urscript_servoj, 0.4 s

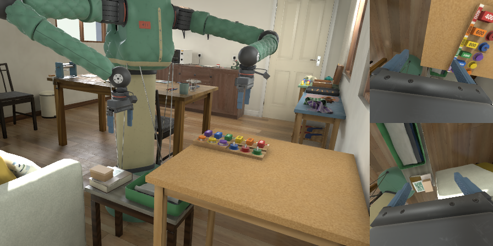R joints 87 58 -122 117 -110 61 30, 606 -313 802, 0 0 -100, 57 -82 0, 109. L joints 75 45 -90 101 77 -82 -88, 773 200 907, 0 0 -100, 57 -82 0, 107. Torso joints 758. Base. Camera 1693 -609 1151, -84 47 -28, 47 88 5
servoj([1.5137, 1.0155, -2.1219, 2.0476, -1.9142, 1.0592, 0.5316]) # right
rq_move(3) # right
servoj([1.3045, 0.7812, -1.5637, 1.7687, 1.3397, -1.4241, -1.5353]) # left
rq_move(6) # left
set_torso([0.758])
set_base([0.000, 0.000, 0.0000])

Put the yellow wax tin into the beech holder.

servoj([1.5580, 1.0606, -2.1074, 2.0593, -1.8638, 1.0929, 0.4720]) # right
servoj([1.3058, 0.8799, -1.5560, 1.8257, 1.3514, -1.4248, -1.5787]) # left
set_torso([0.759])
set_base([0.000, 0.000, -0.0003])
